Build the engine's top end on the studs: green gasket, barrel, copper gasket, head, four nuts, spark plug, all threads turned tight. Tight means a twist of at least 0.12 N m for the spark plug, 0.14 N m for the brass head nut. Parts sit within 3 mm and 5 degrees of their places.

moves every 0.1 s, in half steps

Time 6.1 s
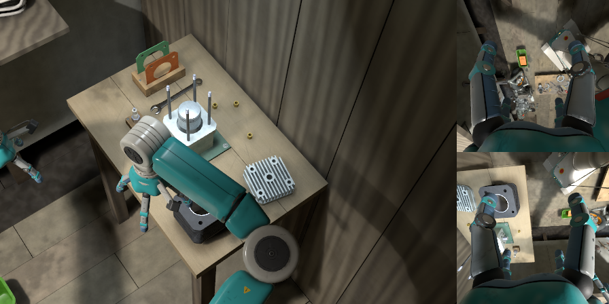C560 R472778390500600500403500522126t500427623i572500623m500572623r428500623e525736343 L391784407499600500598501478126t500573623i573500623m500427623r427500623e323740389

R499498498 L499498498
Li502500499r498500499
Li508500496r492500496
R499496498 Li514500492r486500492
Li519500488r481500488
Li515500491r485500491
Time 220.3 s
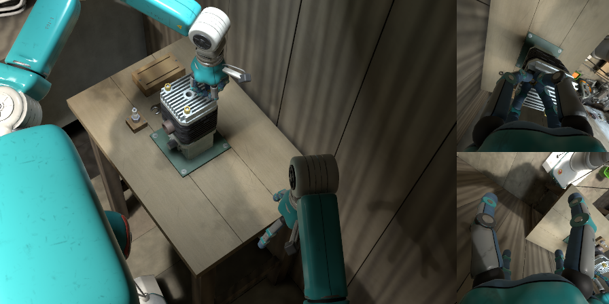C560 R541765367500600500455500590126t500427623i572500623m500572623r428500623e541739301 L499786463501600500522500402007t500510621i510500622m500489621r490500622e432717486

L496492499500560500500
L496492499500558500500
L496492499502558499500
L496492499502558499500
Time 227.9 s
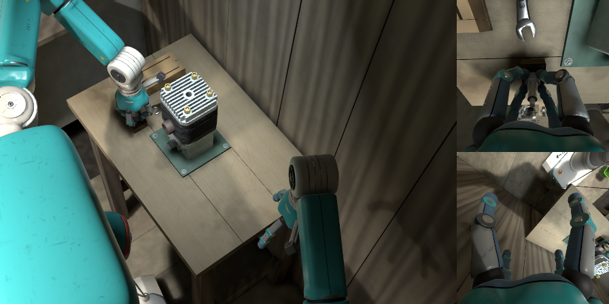C560 R541765367500600500455500590126t500427623i572500623m500572623r428500623e541739301 L450833476499600500599501483017t500515622i516500622m500485622r486500622e399734497

L499432498500476500500e470468493
L500412500500456500500e458464488
L498398501500438500500e449464485
L497392499500426500500
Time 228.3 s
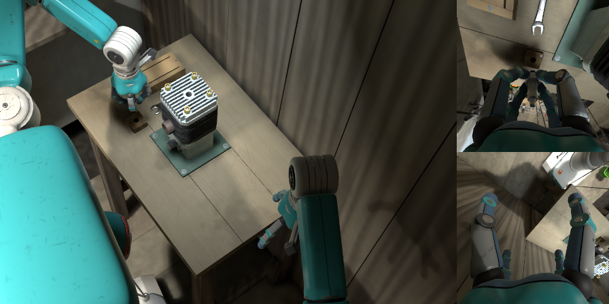C560 R541765367500600500455500590126t500427623i572500623m500572623r428500623e541739301 L450814476500600500598500519017t500515622i516500622m500485622r486500622e390728495

L497388499500422500500
L497388499500422500500
L499388498500420500500
L503388497500418500500
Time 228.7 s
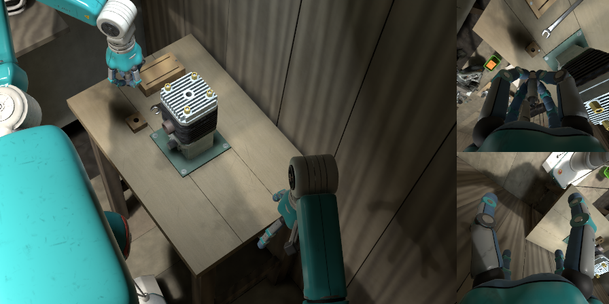C560 R541765367500600500455500590126t500427623i572500623m500572623r428500623e541739301 L450790476500600501570500571017t500515622i516500622m500485622r486500622e381723491

L520394491498410501500
L541404485498400501500
L567430474500398500500e574460502
L588458468500402500500m500512494e598456498
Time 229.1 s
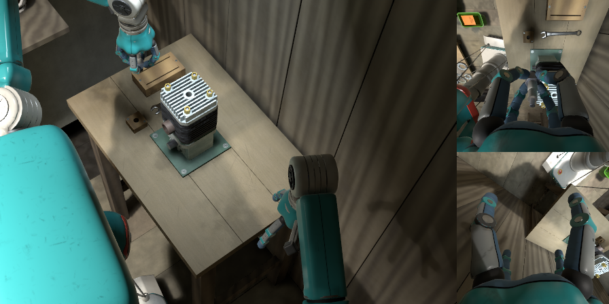C560 R541765367500600500455500590126t500427623i572500623m500572623r428500623e541739301 L461773472500600501505499600017t500515622i516500622m500485622r486500622e389717491

L600480464500410500500e609462494
L601494461498416501500e611470488
L593502464500420500500
L583510469499426498500
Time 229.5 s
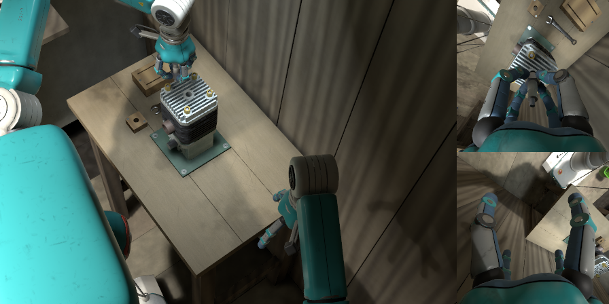C560 R541765367500600500455500590126t500427623i572500623m500572623r428500623e541739301 L482772464499600501446499584017t500515622i516500622m500485622r486500622e412710488

L549524482499442498500
L515532493499460498500
L499522498499480498500
L497506499500494500500
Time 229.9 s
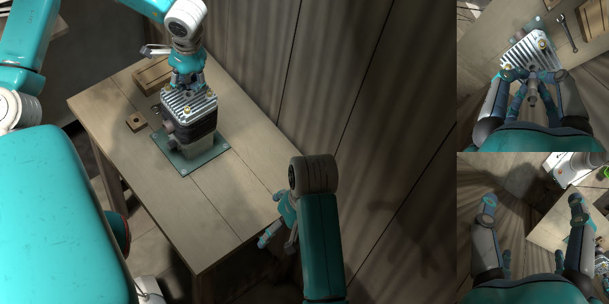C560 R541765367500600500455500590126t500427623i572500623m500572623r428500623e541739301 L487778463500600500427500568017t500515622i516500622m500485622r486500622e420711487

hold
hold
hold
L496500499
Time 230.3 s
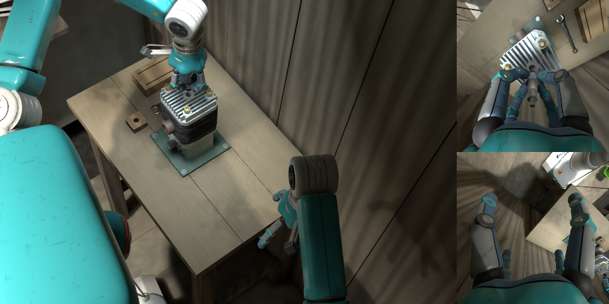C560 R541765367500600500455500590126t500427623i572500623m500572623r428500623e541739301 L487778463499600500427499568017t500515622i516500622m500485622r486500622e420711487

L497506499499500498500
L498508501
L498508501
L497508499
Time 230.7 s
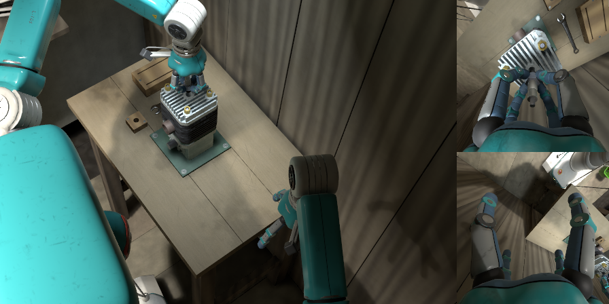C560 R541765367500600500455500590126t500427623i572500623m500572623r428500623e541739301 L487780463500600500427500568017t500515622i516500622m500485622r486500622e420712487

L497508499
L497508499
L497508499
L497508499
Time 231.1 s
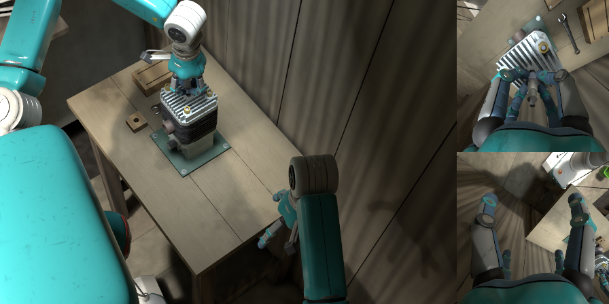C560 R541765367500600500455500590126t500427623i572500623m500572623r428500623e541739301 L487783463500600500427500568017t500515622i516500622m500485622r486500622e420713488

L500508500i485501492m501511495r514501493
L500508500
L497508499
L497506499
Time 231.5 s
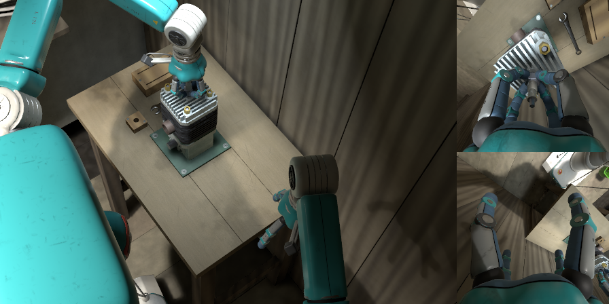C560 R541765367500600500455500590126t500427623i572500623m500572623r428500623e541739301 L487785463500600500427500568017t500515622i516500622m500484622r486500622e421713488

L497506499t500490495i485501492m501513494r514501493
L497496499
hold
hold
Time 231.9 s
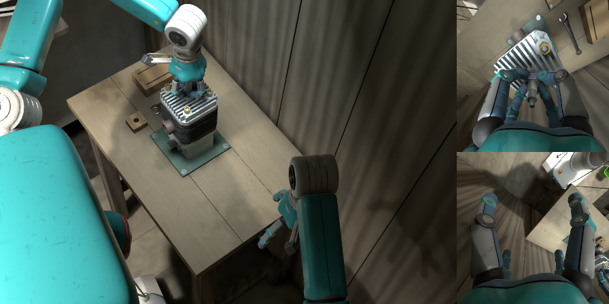C560 R541765367500600500455500590126t500427623i572500623m500572623r428500623e541739301 L487785463500600500427500568017t500515622i516500622m500484622r486500622e421713488

hold
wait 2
L496498499502550499500t500489494i484501491m501514493r515501492
L496498499502600499500i483501490m501515492r516501491
L496496499500618500500t500488494i482501490m501516492r517501491
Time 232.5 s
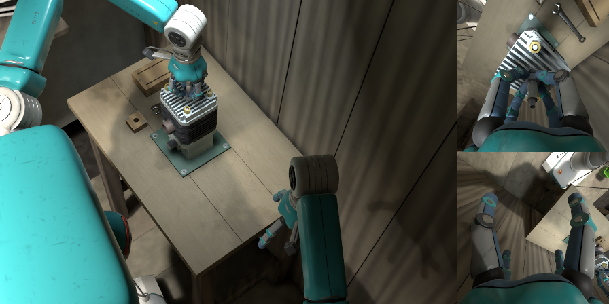C560 R541765367500600500455500590126t500427623i572500623m500572623r428500623e541739301 L487785463500600500455500590017t500514622i516500622m500484622r486500622e421715489

L496496499500620500500i483501490m501516492r517501491e497510505
L496496499502622499500
L496496499502620499500
L496496501500620500500
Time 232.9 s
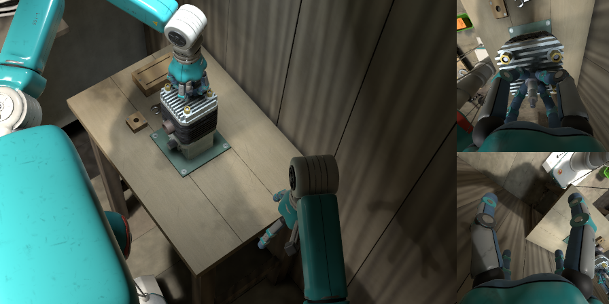C560 R541765367500600500455500590126t500427623i572500623m500572623r428500623e541739301 L487785463500600500541500591016t500515622i515500622m500485622r485500622e421718490

L496496501500622500500e499508504
L496496501501622497500
L496496501501620497500
L496496501502620499500
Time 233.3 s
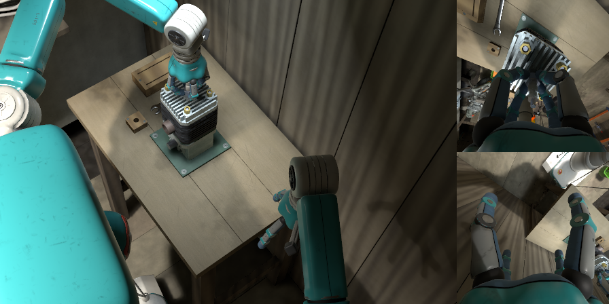C560 R541765367500600500455500590126t500427623i572500623m500572623r428500623e541739301 L487785463500600499597500525016t500515622i515500622m500485622r485500622e421720491

L496496501502622499500e501508502
L496496501502622499500
L496496501502620499500
L498496501502620499500
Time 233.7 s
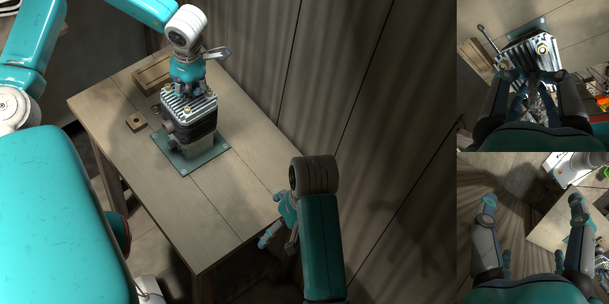C560 R541765367500600500455500590126t500427623i572500623m500572623r428500623e541739301 L487785463500600500580500440016t500515623i516500622m500485622r486500622e421722492

L498496501502622499500e501506502
L498496501499622498500
L498496501500620500500
L498496501502620499500e501506502
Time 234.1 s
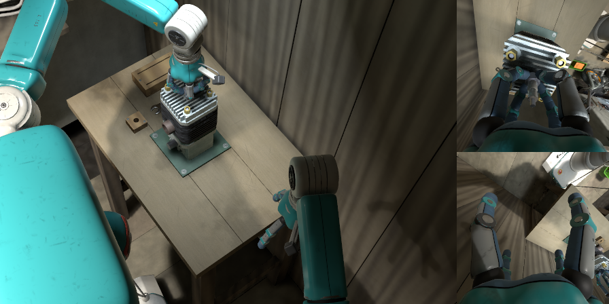C560 R541765367500600500455500590126t500427623i572500623m500572623r428500623e541739301 L487785463499600500502500400016t500515622i516500622m500485622r486500622e421725492

L497496499501620497500
L497496499501620497500
L497496499502620499500t500491495i487501493m500512494r513501493
L497496499502622499500t500497498i495500498m500504498r504500498e501506502
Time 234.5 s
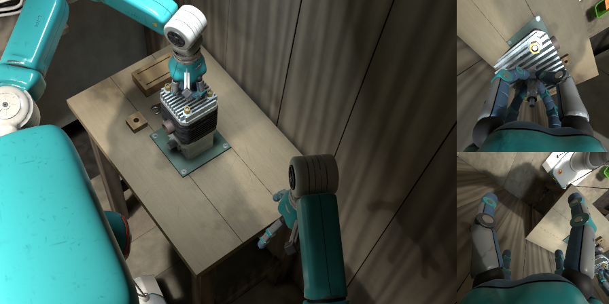C560 R541765367500600500455500590126t500427623i572500623m500572623r428500623e541739301 L487785463500600501424500436016t500515622i516500622m500485622r486500622e421727493

L497496499500606500500t500501500i501500500m500499500r499500500
L497496499500522500500t500502500i502500500m500498500r498500500
L497496499498432501500t500503500i503500500m500497500r497500500
L497496499498388501500t500503500i503500500r497500500e501488496
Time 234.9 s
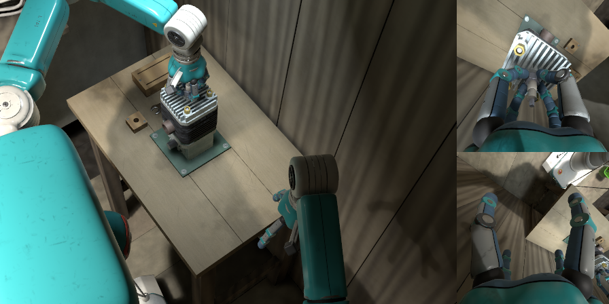C560 R541765367500600500455500590126t500427623i572500623m500572623r428500623e541739301 L487785463500600500413500451022t500517623i518500622m500481623r484500623e421727493

L497498499500380500500t500503500i501500500
L499498498500380500500m500499500r497500500
L499498498498380501500t500502500i501500500m500498500r497500500
L498496501498378501500e499488496
